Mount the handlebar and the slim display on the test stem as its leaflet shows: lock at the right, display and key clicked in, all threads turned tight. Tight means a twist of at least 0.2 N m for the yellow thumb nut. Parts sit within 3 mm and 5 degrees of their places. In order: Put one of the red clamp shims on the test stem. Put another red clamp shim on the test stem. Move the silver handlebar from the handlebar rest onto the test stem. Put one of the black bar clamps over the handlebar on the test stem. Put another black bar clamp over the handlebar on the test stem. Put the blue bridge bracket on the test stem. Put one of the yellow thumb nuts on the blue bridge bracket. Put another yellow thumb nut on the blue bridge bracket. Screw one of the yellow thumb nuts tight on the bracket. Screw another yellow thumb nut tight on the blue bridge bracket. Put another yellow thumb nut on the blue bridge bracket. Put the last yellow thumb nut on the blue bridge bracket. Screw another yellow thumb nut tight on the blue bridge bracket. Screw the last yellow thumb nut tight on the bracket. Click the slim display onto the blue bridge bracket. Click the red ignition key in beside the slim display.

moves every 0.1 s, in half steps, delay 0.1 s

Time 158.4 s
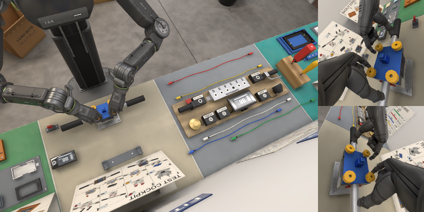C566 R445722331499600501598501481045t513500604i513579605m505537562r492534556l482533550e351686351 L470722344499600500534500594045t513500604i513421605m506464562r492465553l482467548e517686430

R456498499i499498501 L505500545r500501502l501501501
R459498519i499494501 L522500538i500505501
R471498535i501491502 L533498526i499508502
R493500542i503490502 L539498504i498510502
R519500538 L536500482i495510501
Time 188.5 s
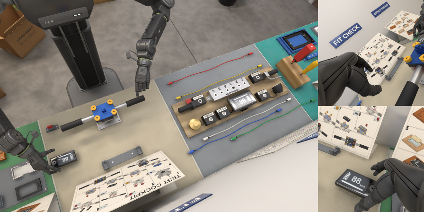C566 R406742286542589519539501408081t513490603i519589604m504584606r492534555l482533550e335687358 L497706357495587450509550586023t513486605i513436605m505464562r492466555l482467550e523680471

hold
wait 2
R501500502t500502501m500499500
R508508504t500507502i500495501m500495500
R516518506
R520524508i500495501m500495500
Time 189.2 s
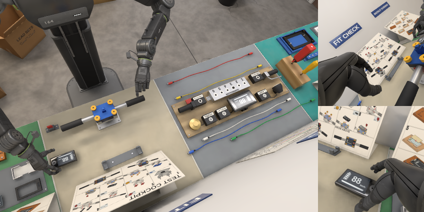C566 R407742286542589519539501408081t513491604i520588605m505588605r492534555l482533550e335687358 L497706357495587450509550586023t513486605i513436605m505464562r492466555l482467550e523680471

R523524508i500499499m500496500
R522520507t500501500i500502499
R519518506i500503498
R512512504i500503498
Rt500498499i500503498
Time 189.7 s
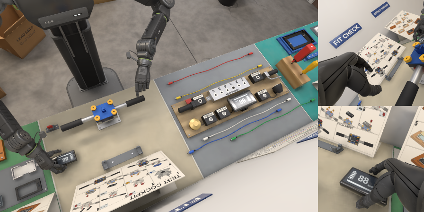C566 R411747287542589519539501408071t513497605i519579607m505582605r492534555l482533550e339689358 L497706357495587450509550586023t513486605i513436605m505464562r492466555l482467550e523680471

R502500503t500501500i501507498m500499500
R500498503t500508501i500504499m500495500r500500499l501500499
Rt500501500i501506498m501500500r500499500l501500500
Rt500502500i500501499m500498500
Rt500502499i500501499m500495500r500500501
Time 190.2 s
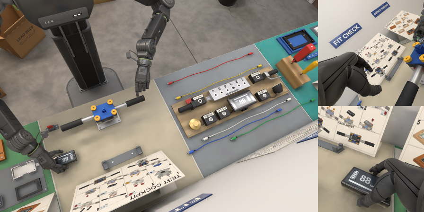C566 R412748287542589519539501408067t513501605i519581607m505579605r492534555l482533550e340690358 L497706357495587450509550586023t513486605i513436605m505464562r492466555l482467550e523680471

Ri500501499m500495500
Rt500504500i500503498m500495500
Rt500505500i501504498m500495500
Rt500505500i501508498m500495500
Rt500505500m500495500
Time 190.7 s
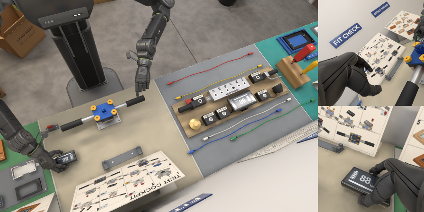C566 R412748287542589519539501408060t513504605i519579607m505574605r492534556l483533550e340690358 L497706357495587450509550586023t513486605i513436605m505464562r492466555l482467550e523680471

Rt500505500m500495500
Rt500508500i500499501
Rt502529495i499486503m500487497r500500498l500500498
Rt504546485i498475503m499478493
Rt505549480i498474502m499473491r500500497
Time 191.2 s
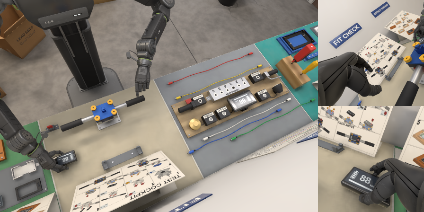C566 R412748288542589519539501408055t513509605i520582606m505571605r492534555l483533550e340690358 L497706357495587450509550586023t513486605i513436605m505464562r492466555l482467550e523680471

Rt504546478i499480499m499467488l500500498
Rt503546478i499478498m500466488r500500498
Rr500500498l501500498
Ri500479498r500500498l501500498
hold
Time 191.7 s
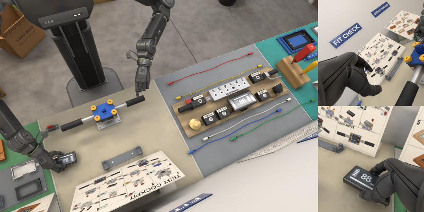C566 R412748287542589519539501408047t515513605i518574607m503572605r492534552l482533547e340690358 L497706357495587450509550586023t513486605i513436605m505464562r492466555l482467550e523680471

Ri500480498r500500498l500500498
R500496503
R501476504
R507454510t501547478m501467488r500501498l500501499
R521430527500498500500
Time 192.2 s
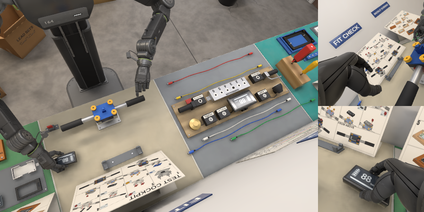C566 R412747288542589519539501408047t515513605i519574607m504572605r492534549l482533544e340690358 L497706357495587450509550586023t513486605i513436605m505464562r492466555l482467550e523680471

R538416547
R549408563500496500500
R555406572499496498500
R559406574499494498500t506547478i498482499r500501499l500501499
R560408575
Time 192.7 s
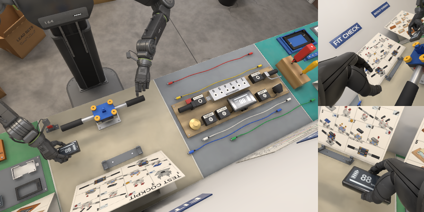C566 R420730297542589519541500409047t510513604i521573607m507573605r492534548l482534544e334687358 L497706357495587450509550586023t513486605i513436605m505464562r492466555l482467550e523680471

R565412579500494500500
R567420585502494499500
R571434592502494499500t508547478i497482499r499501500
R576448596500494500500e545514491
R580466600499492498500
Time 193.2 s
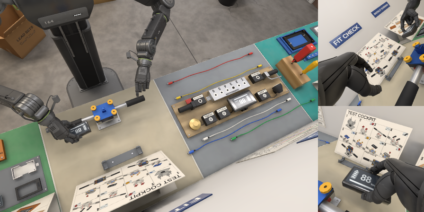C566 R434712314541589520544500410047t511513604i521573607m507573605r492535547l482535543e337688357 L497706357495587450509550586023t513486605i513436605m505464562r492466555l482467550e523680471

R581482602500492500500
R580492600500492500500
R575498594500494500500
R556510573
R533522548500496497500
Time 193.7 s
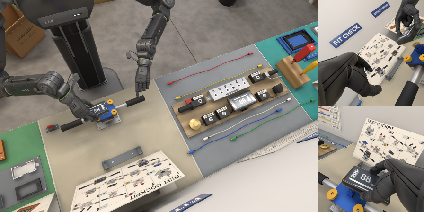C566 R451708336540589521548499412047t513513605i520573607m507572605r491536547l482535543e351694358 L497706357495587450508550586023t513486605i513436605m505464562r492466555l482467550e523680471

R514520524
hold
R500502503500500500500
hold
Rt506547477
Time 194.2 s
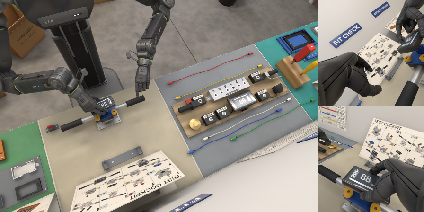C566 R456711342540589522550499413047t513513605i520573607m507572605r491536547l482535543e355697361 L497706357495587450509550586023t513486605i513436605m505464562r492466555l482467550e523680471

R497500500
R496502498500508503500
R496506498501514504500
R497506500501512504500
R498508501
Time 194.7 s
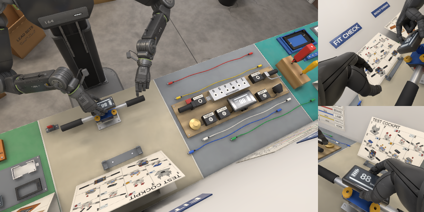C566 R456712341540589521546500411047t515513605i520573607m507572605r491536547l482535543e356698361 L497706357495587450508550586023t513486605i513436605m505464562r492466555l482467550e523680471

R498508501
R496508501
R496506501
R497506502
R498504501
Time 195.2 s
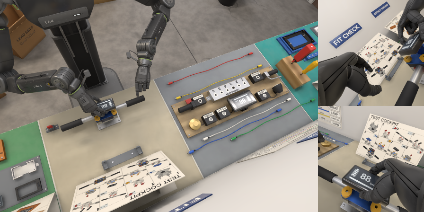C566 R456714341539590520544501410047t515513604i520574607m507572605r491536547l482535543e356698362 L497706357495587450508550586023t513486605i513436605m505464562r492466555l482467550e523680471

hold
R498500501
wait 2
R498502501497498500500
R497504502496496498500
R497510502496496498500
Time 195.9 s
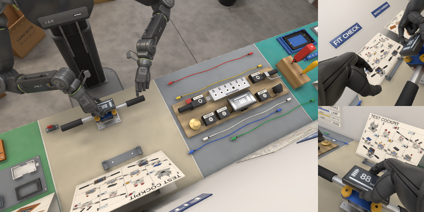C566 R456715341539590520544500410047t515513604i520573607m507572605r491536547l482535543e356699362 L497706357495587450508550586023t513486605i513436605m505464562r492466555l482467550e523680471

R497516502
R498522501t502547478i499481499
R498524501
R498524501t502547477i498479498m497470490
R501524502501500502500
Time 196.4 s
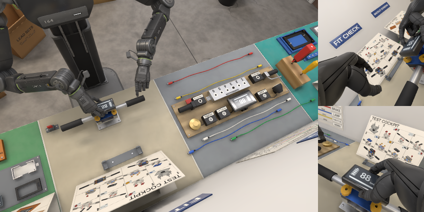C566 R455716341541590518546497411047t517513604i521574607m507572605r491536547l482535543e354699363 L497706358495586450509550586023t513486605i513436605m505464562r492466555l482467550e523680471

R501522502
R501520502
R500514500
R500506500
R500498500
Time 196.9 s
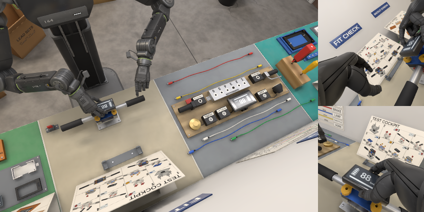C566 R455716342541589518546497412047t517514604i521574607m505573605r491536547l482535543e354699363 L497706358495586450509550586023t513486605i513436605m505464562r492466555l482467550e523680471

R500492500
R500492500
R498492501
hold
hold
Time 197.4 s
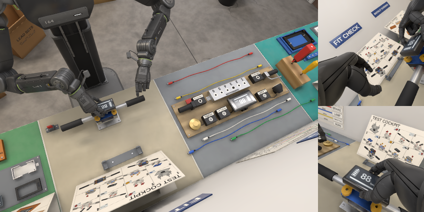C566 R456715342540590519546498411047t515513604i520574607m504573605r491536547l482535543e355699363 L497706357495587450508550586023t513486605i513436605m505464562r492466555l482467550e523680471

Rt503539486i499484500m500476494
Rt501514498i500495500m500492499
Rt500499500i500501500m500501500
Rt500499500i500501500m500501500
Rt501499500i500502501m500502500
Rt501499499i500502500m500502500
Rt500496499i500506499m500505500r500499501l500499501
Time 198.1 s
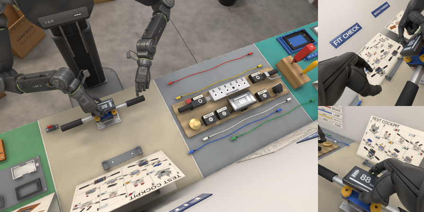C566 R456714342540590519546498411053t515510605i520577607m504575605r491536547l482535543e355699362 L497706358495587450508550586023t513486605i513436605m505464562r492466555l482467550e523680471

Rt499488499i500508498m501510500r500500503l500500502
Rt498487500i500512497m501508500r500500504l500498504
R498500501t498492500m501503500r500499502l500499502
Rm501498499r500498504l501498504
Rm500496499l501499503
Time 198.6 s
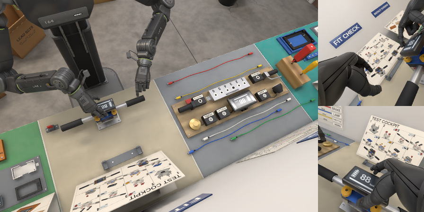C566 R456715341540590519546498411075t514498604i520588605m505583605r491535551l481534546e355699362 L497706357495587450508550586023t513486605i513436605m505464562r492466555l482467550e523680471

Rm500497500r500499504l501499503
R498498501i500499500r500500502
R498494501t499501501i500498501r500500502l500500501
R496478501i500497501e498490487
R486460498i500498500
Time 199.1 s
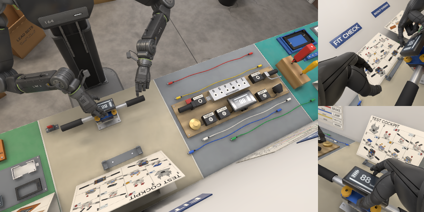C566 R456714341540590519546498411072t513498604i519586605m505580605r491534555l482532550e355699362 L497706357495587450508550586023t513486605i513436605m505464562r492466555l482467550e523680471

R454460490500502497500i500497500
R418470484i500497500
R389486477501502494500i500496500
R374494473501502494500
R370504471501504494500
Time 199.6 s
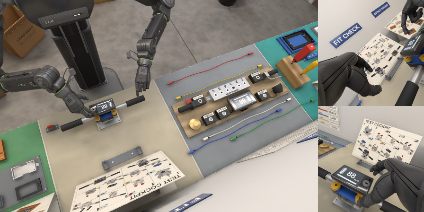C566 R442708338542589518544497410069t512499605i519581606m505580605r491534556l482532550e344694361 L497706357495587450509550586023t513486605i513436605m505464562r492466555l482467550e523680471

R370514471501504494500
R374528473502504496500e370418537
R377540474502502496500
R381552476502502496500
R385562475501504494500
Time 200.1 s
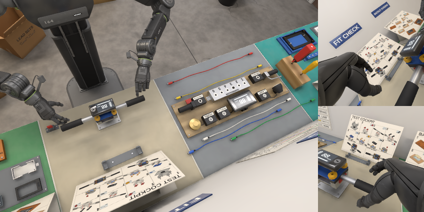C566 R415713331546587518542497409068t512499605i519580606m505580605r491534556l482532550e315679368 L497706357495587450509550586023t513486605i513436605m505464562r492466555l482467550e523680471

R389570477501504494500
R394574477
R396574477500502497500
R403572480500504497500
R426564485500504497500
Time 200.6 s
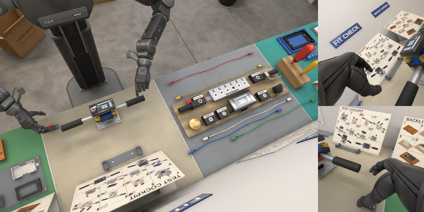C566 R391729326550585518540496409068t512499605i519580606m505580605r491534556l482532550e302663374 L497706357495587450509550586023t513486605i513436605m505464562r492466555l482467550e523680471

R455556492
R481536497
hold
R498504501
hold
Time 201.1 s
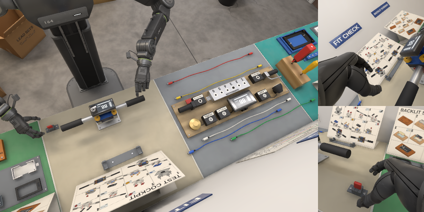C566 R383738324551584518539496408068t512499605i519580606m505580605r491534556l482532550e301661374 L497706357495587450509550586023t513486605i513436605m505464562r492466555l482467550e523680471

hold
R509510506t500501500i501499500m500497500
R518520509502500499500t500506500i501493500m500492500
R525526512t500510500i500489500m500488500
R526526509t500510500i500489500m500488500
R526524509t500509500i500490500m500488500
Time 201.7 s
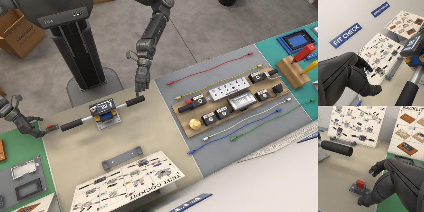C566 R386741325551584519539497408057t512504605i520574606m505573605r491534556l482532550e302666374 L497706357495587450509550586023t513486605i513436605m505464562r492466555l482467550e523680471

R522522507499500498500t500509500i500490500m500495500
R515514504t500509500i500495500m500495500
R507506503t500499500m500498500
Rt501512497i499492498m500490498r500500499l500500499
Rt500502500i500498500m500498500r501500500l501500500
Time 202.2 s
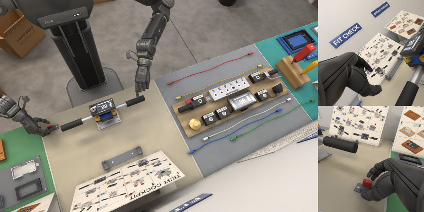C566 R390745326552584518539496408033t512516605i520562606m505562605r491534556l482532550e305672376 L497706357495587450509550586023t513486605i513436605m505464562r492466555l482467550e523680471

Rt501512498i500494499m500496499r500500499
Rt500499501i500500501m500499501r500500501l500500501
Rt500503500i500496500m500496500
Rt499502501i500496501m500496501
Rt500504500i500495500m500495500
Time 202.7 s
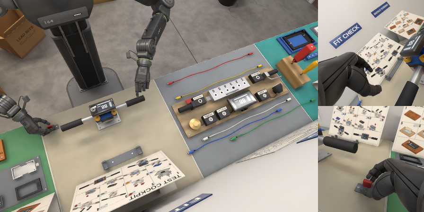C566 R390745326552584518539496408021t513522604i520556605m505556605r492534556l482532550e305672376 L497706357495587450509550586023t513486605i513436605m505464562r492466555l482467550e523680471

Rt500504500i500494500m500495500
Rt500505500i500493500m500495500
Ri500494500m500495500
Rt500505500i500494500m500495500
Rt500505500i500494499m500495500
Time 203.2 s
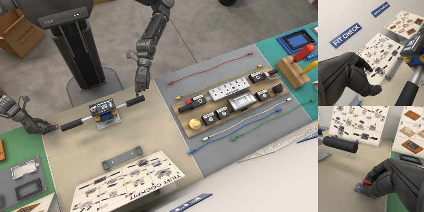C566 R390745326552584518539496408007t513528605i520548606m505548605r492534556l482532550e305672376 L497706357495587450509550586023t513486605i513436605m505464562r492466555l482467550e523680471

Rt501510497i499494498m500496498r500500499
Rt503529486i496486493m499487492r500500498l501501498
Rt507542470i494479487m498480485r500500497
Rt508544466i495475485m498478484
Rt508543467i496472484m498477484r500500498l500500498
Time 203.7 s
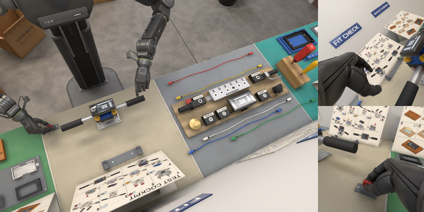C566 R390745326552584518539496408002t513532604i517546606m505546605r492534554l482533549e305672376 L497706357495587450509550586023t513486605i513436605m505464562r492466555l482467550e523680471

Rt507542468i494473484r500500498
Rr500500498l500500498
Rr500500498l501500498
hold
R500496503r500500498l500500498
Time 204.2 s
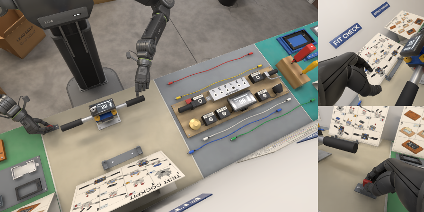C566 R390745326552584518539496408001t513532604i520546606m505546605r492534551l482533546e305672376 L497706357495587450509550586023t513486605i513436605m505464562r492466555l482467550e523680471

R502478503
R505458504
R527438508r500501498l500501499
R554428514
R580426517
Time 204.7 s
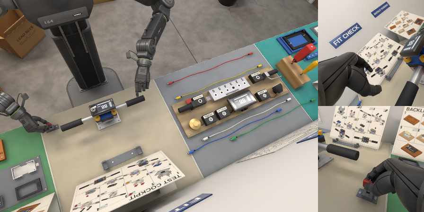C566 R393738326552584518539496408001t513532604i520546606m505546605r492534549l482534544e304670376 L497706357495587450509550586023t513486605i513436605m505464562r492466555l482467550e523680471

R599426519
R607428521499500498500
R610428521
R611428523498502497500
R611426523
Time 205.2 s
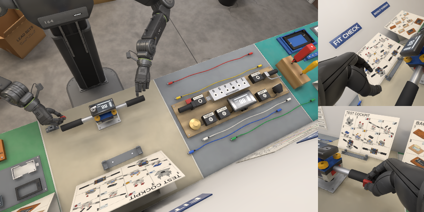C566 R414722331552584518539496408001t513532604i520546606m505546605r492534548l482534544e312682375 L497706357495587450509550586023t513486605i513436605m505464562r492466555l482467550e523680471

R609426524e600560462
R609428524e608550456
R606430523497500500500e614540454
R600436521
R576462518
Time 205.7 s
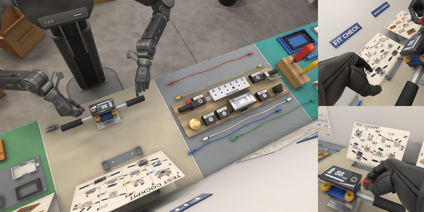C566 R438707335553583516538494408001t513532604i520546606m505546605r492534548l482534544e333695368 L497706357495587450508550586023t513486605i513436605m505464562r492466555l482467550e523680471

R550490512
R523504508
hold
hold
R498500501
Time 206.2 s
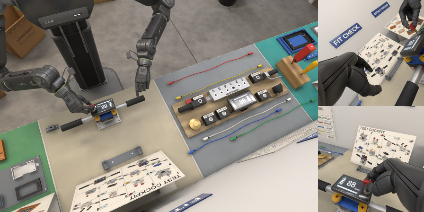C566 R447705337553583516538494408001t513532604i520546606m505546605r492534548l482534544e345698365 L497706357495587450508550586023t513486605i513436605m505464562r492466555l482467550e523680471

hold
hold
R497502500499506498500
R496504498498510497500
R494506499
R497506500
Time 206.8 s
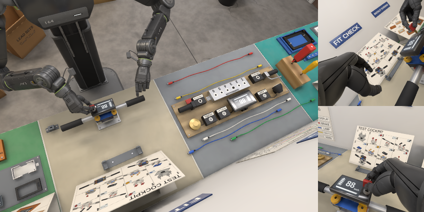C566 R447705337554583514535493406001t513532604i520546606m505546605r492534548l482534544e345699366 L497706357495587450508550586023t513486605i513436605m505464562r492466555l482467550e523680471

R498508501
R498508501
R498506501
R498506501
hold
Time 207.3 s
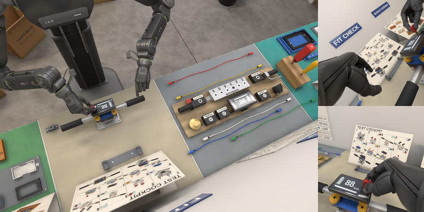C566 R447707337555583513534493406001t513532604i520546606m505546605r492534548l482534544e345700367 L497706357495587450508550586023t513486605i513436605m505464562r492466555l482467550e523680471

hold
hold
R498506501497500500500
R497510502
R497514502496500498500
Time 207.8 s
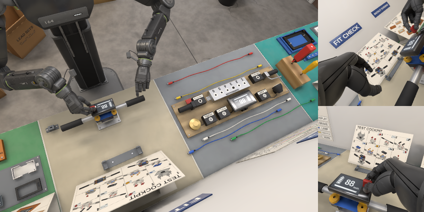C566 R447708337555583512534492406001t513532604i520546606m505546605r492534548l482534544e345700368 L497706357495587450509550586023t513486605i513436605m505464562r492466555l482467550e523680471

R497516502496500498500
R497514502t507541469i493472483r500501499l500501499
R498514501
R501516502
R501514502
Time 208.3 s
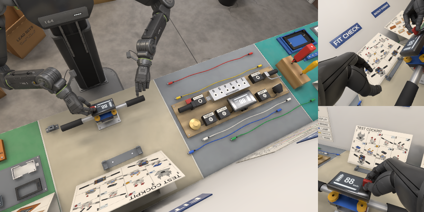C566 R447710337556582511534489406001t513532604i520546606m505546605r492535547l482535543e344701369 L497706358495587450509550586023t513486605i513436605m505464562r492466555l482467550e523680471

hold
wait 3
R498506501
R500502503
R500500503t506541471r499501500
R500496503
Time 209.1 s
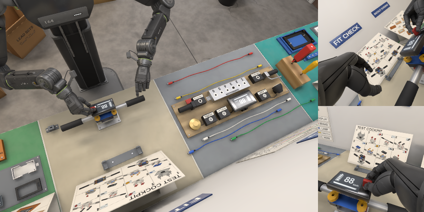C566 R447710337556582511534489406001t514533604i520546606m505546605r492535547l482535543e344701370 L497706358495587450508550586023t513486605i513436605m505464562r492466555l482467550e523681471

hold
hold
hold
Rt502524489i497485493m499487493
Rt501500500i500500501m500499500
